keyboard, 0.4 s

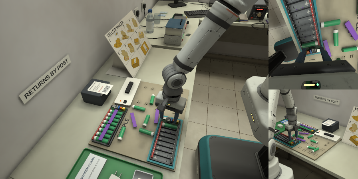R 119 595 479, 0 100 0, -88 0 47, 50. Base. Camera 1408, -3 66 75, 100 5 0

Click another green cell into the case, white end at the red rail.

> a25 r2 w70 e35 z23
